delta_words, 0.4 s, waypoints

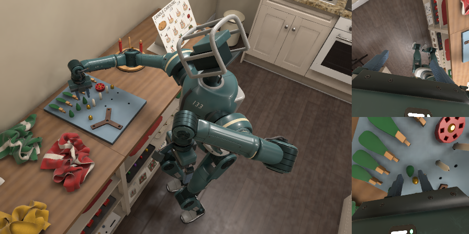R -414 1153 1036, 0 100 0, 90 0 43, 40. L 68 783 436, 0 100 0, -43 0 90, 110. Base. Camera 1232, 6 78 62, 100 -8 0

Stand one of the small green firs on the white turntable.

R down 24 L right 0 B500500500
